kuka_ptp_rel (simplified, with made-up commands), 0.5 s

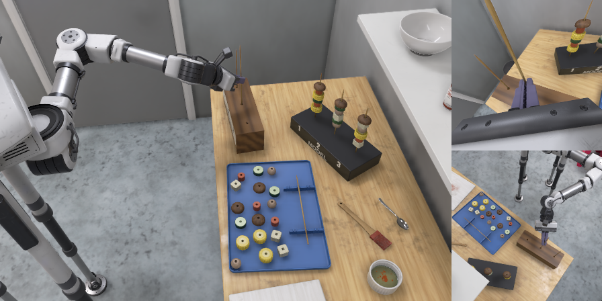R joints -64 102 92 117 134 62 -78, 853 62 203, 81 11 -58, 14 -99 1, 3. Torso joints 497. Base. Camera 277 -837 1044, 33 58 -74, 84 -54 -5

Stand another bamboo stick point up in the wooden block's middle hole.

PTP_REL {A1 1.00, A2 -5.34, A3 6.26, A4 0.07, A5 9.22, A6 -0.83, A7 -3.74}
GRIP(17.6)
